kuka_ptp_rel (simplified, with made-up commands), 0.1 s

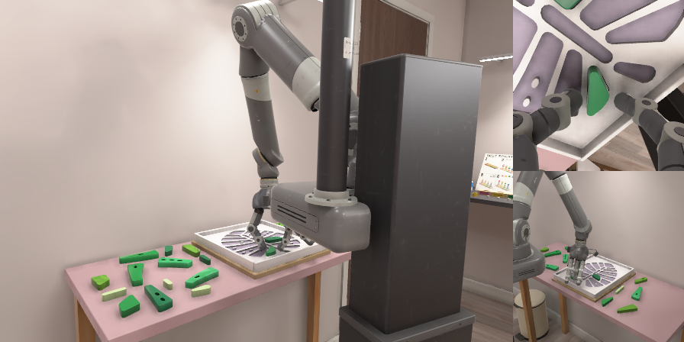R joints -41 39 -37 134 39 40 81, 376 49 907, -19 3 -98, -62 -78 10, 34, tips 0 -30 176, 30 126 156, 0 28 178, -30 124 157. Torso joints 859. Base. Camera -535 515 1259, 91 -41 -12, -41 -91 1

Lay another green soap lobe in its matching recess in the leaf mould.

PTP_REL {A1 -3.10, A2 -2.55, A3 -2.38, A4 0.39, A5 -3.89, A6 1.90, A7 1.98}
GRIP(75.0)
SET_thumb({thumb_x 0.0, thumb_y -7.8, thumb_z 0.0})
SET_middle({middle_x 0.0, middle_y 8.2, middle_z 0.1})
